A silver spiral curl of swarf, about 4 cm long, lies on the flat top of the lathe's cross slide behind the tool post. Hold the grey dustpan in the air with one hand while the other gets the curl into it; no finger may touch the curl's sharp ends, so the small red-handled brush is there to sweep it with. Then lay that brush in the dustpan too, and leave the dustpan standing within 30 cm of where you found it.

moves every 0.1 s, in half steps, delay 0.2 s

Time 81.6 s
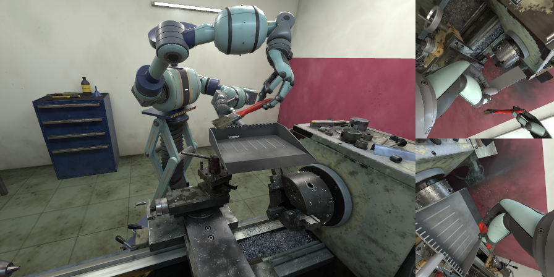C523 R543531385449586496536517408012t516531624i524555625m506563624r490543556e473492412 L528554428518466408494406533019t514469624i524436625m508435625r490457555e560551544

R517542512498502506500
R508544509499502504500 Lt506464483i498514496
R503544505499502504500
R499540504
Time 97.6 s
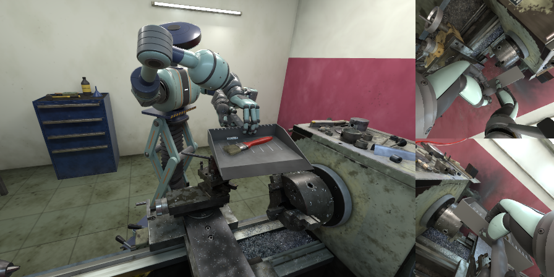C523 R539558406510592463535462414000t517541623i521554625m506551625r486549622e458495401 L528553428518467408494406533025t515474625i524434625m506433625r490457555e560551544

Li500493500r500501505
Lt500504500i500496500m500496500r500501506
Li500500501m500501500r500501506
L493498515t501499500i500501500r500501505
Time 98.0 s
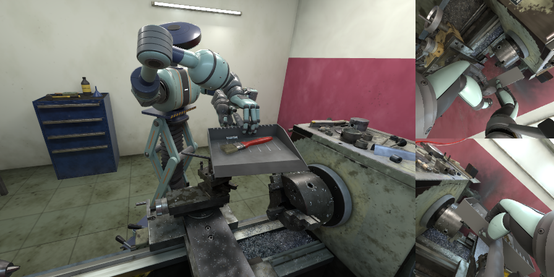C523 R539558406510592463534462414000t517541623i521555625m506550625r487546622e458495401 L528553428518466408494406533038t514480624i524427625m506426625r490458560e560551544

Rt502539476m499486492r503493496 L493498529i500501500e508512528
L490498545r500501502
L488498557
L485494560
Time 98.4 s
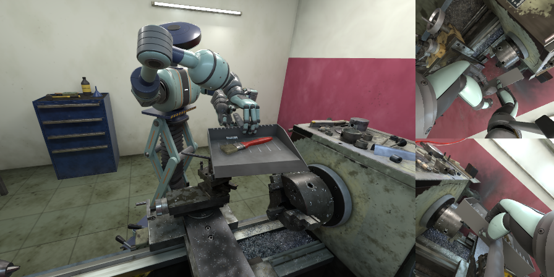C523 R539558406510592463534462414000t517541623i521555625m505550625r488546622e458495401 L527554434518467408494406533036t515479624i524428625m506428625r490460565e561552548

L486494556
L489496547t500499501
L491498535
L492498518
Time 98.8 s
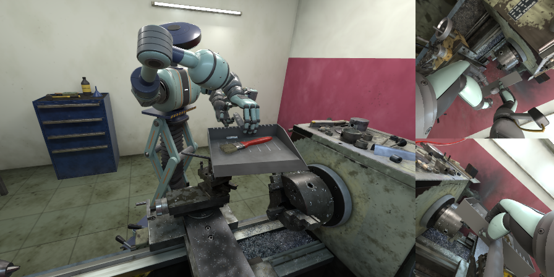C523 R539558406510592463534462414000t517541623i521555625m505550625r489547622e458495401 L525553446518466408494406533036t515479624i524428625m506428625r490460566e563552556

hold
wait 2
Rt501538476m500487492
R495496503497498501500
R492494493497496501500
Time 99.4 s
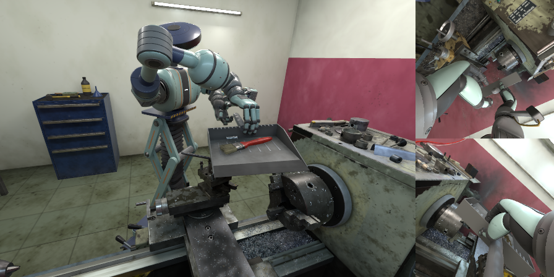C523 R539558406510592463534462414000t517541623i521555625m505550625r489547622e458495401 L524553448518466408494406533035t515478625i524428625m506428625r490460566e563552558

R485490480497494501500m501488493
R476486465495492503500
R466484451494488504500
R456480441492486504500t500538477i498475487m498486492r501493495e441540462
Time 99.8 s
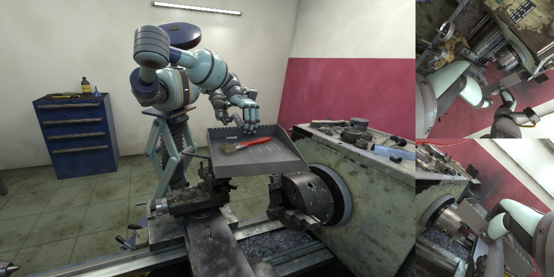C523 R538557403510592463538462416000t517541623i521554625m506550625r489546622e452496398 L524553448518466408494406533035t515478625i524428625m506428625r490460566e563552558

R447480438492484504500e427564453
R434484436494486504500e418566461
R428488438495490503500i498474486m501489493r500494496e416572468
R421490445496494501500e416568479
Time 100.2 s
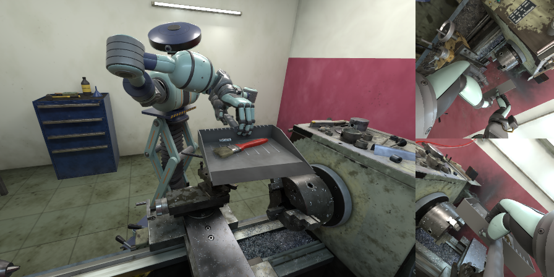C523 R528554389512591461548461422000t517541623i520555625m503549625r489546621e431508388 L524553448518466408494406533035t515478625i524428625m506428625r490460566e563552558

R416494449496496501500e418560492
R414494453497496501500i497475487m497486491e418558500
R414494455497496501500
R414492453
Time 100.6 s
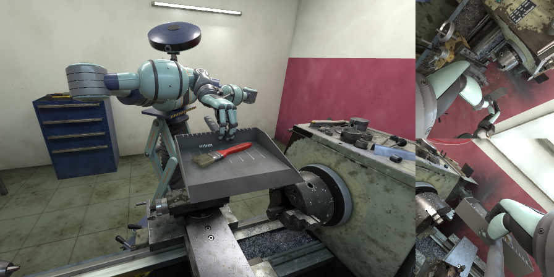C523 R512553377513591461552460425000t518541623i522554625m508550626r488546621e408525386 L524553448518466408494406533035t515478625i524428625m506428625r490460566e563553558

R414496453497498501500t499538477m500488493r502493496
R414496453497496501500
R414496455
R413502457498498499500m498487492r500494496
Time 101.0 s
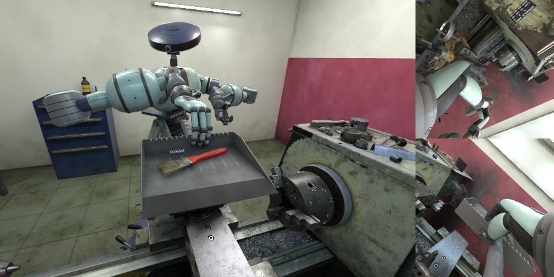C523 R494553366514591461554460426000t517541623i522555625m506550625r489547621e389546392 L524553448518466408494406533035t515478625i524428625m506428625r490460566e563552558

R414510459498496499500e465562535
R419522463e469558536
R424532469e473548537
R430544477e472540539
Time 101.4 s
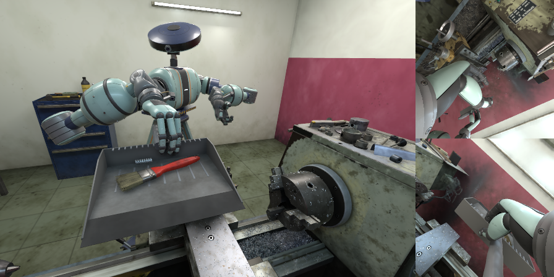C523 R476555356515591462556460427000t517541623i522554625m506550626r488547620e378564403 L524553448518466408494406533035t515478625i524428625m506428625r490460566e563552558

R436552483e474536542
R440560489496500501500e477534543
R444562492e480530542
R447566493e483528541
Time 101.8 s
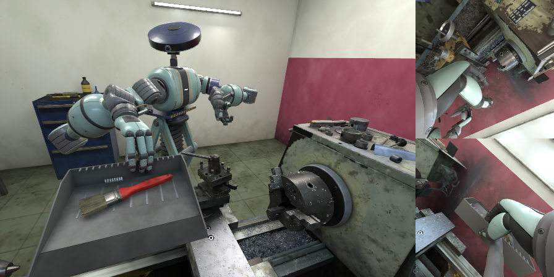C523 R461566350515591461556460428000t517541623i522554625m506550626r488547620e370576417 L524553448518466408494406533035t515478625i524428625m506428625r490460566e563552558

R453568495t498538477r502493496e490524537
R463570498e488512532
R470570503497500501500e480490523
R473570504e477474512
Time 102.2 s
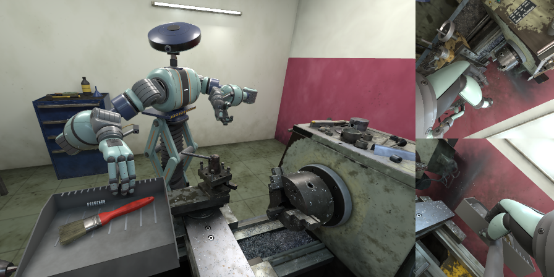C523 R451582348515591461556460428000t517541623i522555625m506550626r488547620e364582430 L524553448518466408494406533035t515478625i524428625m506428625r490460566e563552558

R477570505e480470504
R479572506e488474498
R477572505e494478494
R473566504e495478490
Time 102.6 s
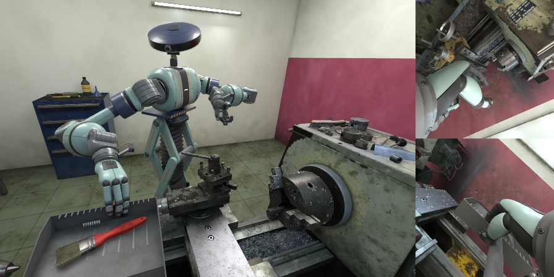C523 R446598348515591461556460428000t517541623i522554625m506550626r489547620e357576437 L524553448518466408494406533035t515478625i524428625m506428625r490460566e563552558

R465558503497500501500e496478488
R456546500e496476488
R448538500m499486491r501494496e495474490
R444534498497500501500e495484496
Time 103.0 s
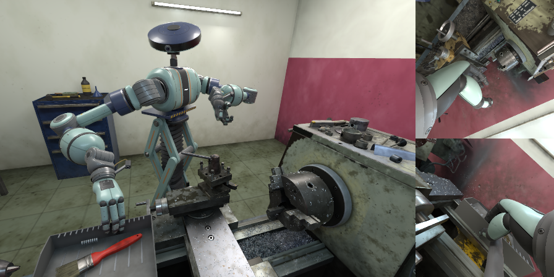C523 R440613348514591461557460428000t517541623i522554625m506550626r489547620e352568439 L524553448518466408494406533035t515478625i524428625m506428625r490460566e563552558

R446532499e500502500
R454536500t498537478m500488493e507516498
R466540501e510524495
R480542504499500502500m500487492r500495497e516532490
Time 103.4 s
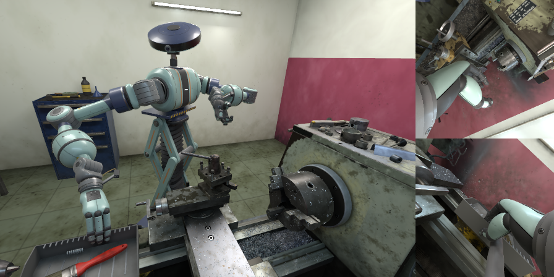C523 R429622347514591461557460428000t517541623i522555625m505550625r489547620e350565442 L524553448518466408494406533035t515478625i524428625m506428625r490460566e563552558

R491544508m498485490e518538489
R498534506e519536487
R499524504t498537478m501487492r501493496e517530487
R497518503e517528487
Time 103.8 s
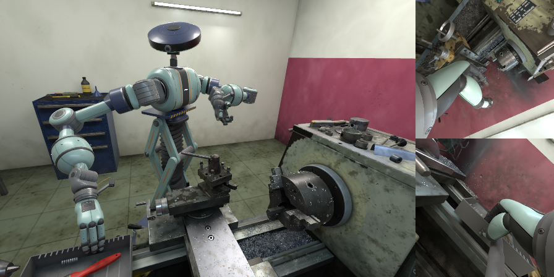C523 R426632348513591462557462428000t516541623i522554625m505550625r488548620e351570443 L524553448518466408494406533035t515478625i524428625m506428625r490460566e563552558

R497514503500500500500m501488493r502492496e516526489
R497506503m503490494e515522486
R497500503e511514487
Rt498537478m500486491e511514487
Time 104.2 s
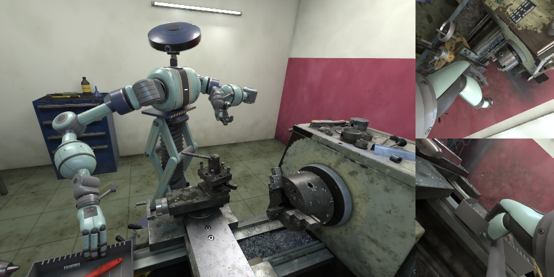C523 R426636348513592462557462427000t516541623i522554625m504550625r488548621e352572444 L524553448518466408494406533035t515478625i524428625m506428625r490460566e563552558

Rt497537478m498484490
R497498501498500499500t499529485i498481491m498487492r501494497
R497500501t498510496i499493497m501495497r500498499
R497500501t501500500i501500500m502501500r500501500
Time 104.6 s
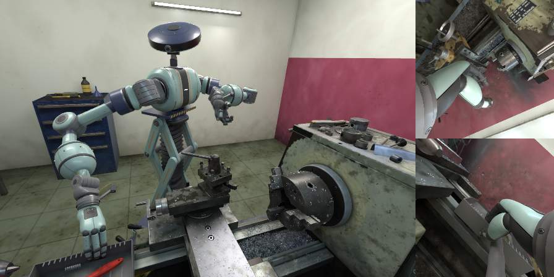C523 R426637348513592462557462427000t516541623i522554625m504550625r488548621e352572443 L524553448518466408494406533035t515478625i524428625m506428625r490460566e563552558

Rt500499500i502501500
Rm501501500r500502500
R499486502500500500500t499500500i501500500m501501500
R498472499t499498500i501502500m501503500r500504500
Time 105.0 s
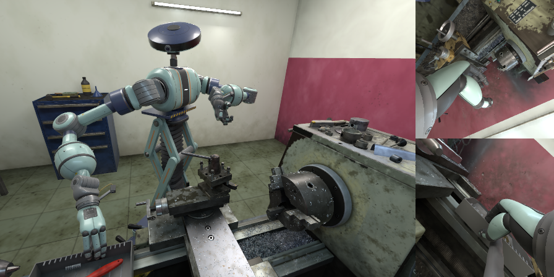C523 R425637348513592462557462427001t518539624i521557626m507552626r488549621e352573444 L524553448518466408494406533035t515478625i524428625m506428625r490460566e563552558

R498460499t498494500i500506500m501509500r500509500
R498452499t498489500i500509500m499512501r500514501
R498450499t498487500i500510500m499512500r500510500
R497450503t499493500i499506500m497508499r500511500
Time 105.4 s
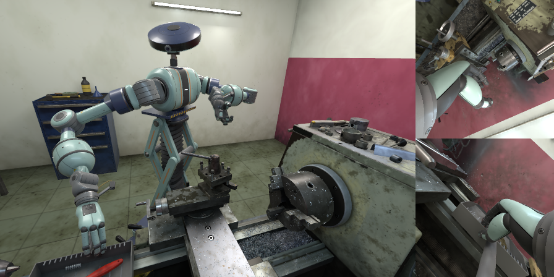C523 R426630348513592462557462427010t516534624i522561626m508558626r488555621e350567443 L524553448518466408494406533035t515478625i524428625m506428625r490460566e563552558

R493444508
R491436514
R489428522m499500500
R487428525m499500500e491456503
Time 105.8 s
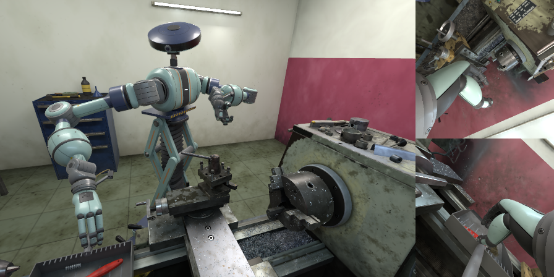C523 R425618349513592462557462427028t515525624i521568626m505568625r488568621e347556443 L524553448518466408494406533035t515478625i524428625m506428625r490460566e563552558

R491442522
R493460515
R494480506
hold
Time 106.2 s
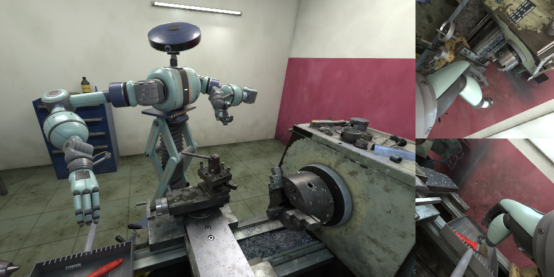C523 R424605354513592462557462427028t515525624i521568626m504568625r488569621e344546448 L524553448518466408494406533035t515478625i524428625m506428625r490460566e563552558

hold
R498500499498500499500
hold
hold
